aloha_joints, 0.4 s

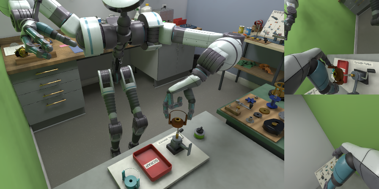R joints 56 140 -25 135 -55 -12 -109, 595 -349 518, 57 73 -38, 82 -54 19, 119, tips 21 -14 152, 30 130 154, 6 130 155. L joints 118 48 -80 106 111 -55 -75, 724 39 217, 46 -24 -85, 46 89 0, 46, tips 21 -12 153, 22 -102 155, 9 -56 79. Torso joints 376. Base. Camera 1271 -335 735, -78 31 -54, 37 93 0
[2.056, 0.830, -1.403, 1.856, 1.937, -0.961, -1.309, 0.39, 0.021, -0.012, 0.153, 0.022, -0.102, 0.155, 0.009, -0.056, 0.079, 0.979, 2.447, -0.433, 2.353, -0.951, -0.214, -1.896, 1.00, 0.021, -0.014, 0.152, 0.030, 0.130, 0.154, 0.006, 0.130, 0.155, 0.376, 0.000, 0.000, 0.000]

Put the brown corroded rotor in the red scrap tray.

[2.145, 0.751, -1.507, 1.947, 1.485, -0.834, -0.614, 0.26, 0.022, -0.022, 0.153, 0.023, -0.092, 0.154, 0.009, -0.055, 0.079, 0.975, 2.447, -0.435, 2.353, -0.951, -0.218, -1.898, 1.00, 0.021, -0.014, 0.152, 0.030, 0.130, 0.154, 0.006, 0.130, 0.155, 0.377, 0.000, 0.000, 0.000]
